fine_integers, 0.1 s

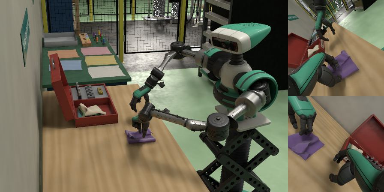R 501 -206 88, 1 0 -100, 99 13 1, 43, tips 15 18 124, 24 76 125, 6 76 125, -10 40 66, -21 39 59. L 543 6 56, 0 -7 -100, 0 100 -7, 24, tips 15 -27 124, 23 -66 126, 6 -66 125, -10 -41 65, -22 -39 60. Base. Camera 961 1474 951, -25 -88 -41, -96 26 2
50094,-20564,8832,20725,23566,76,4349,1484,1762,12429,2385,7590,12527,609,7631,12523,-989,4022,6570,-2149,3893,5921,54263,640,5642,76,31375,-1166,2402,1510,-2698,12408,2344,-6609,12557,631,-6591,12509,-983,-4071,6548,-2158,-3878,5968,0,0,0

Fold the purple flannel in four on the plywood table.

50087,-20553,8839,20724,23566,77,4350,1494,1744,12430,2380,7574,12524,605,7589,12520,-1007,4029,6497,-2105,3903,5845,53962,450,4803,71,31465,-1162,1531,1509,-3073,12408,2343,-6058,12554,632,-6123,12507,-987,-4096,6488,-2108,-3889,5915,0,2,0
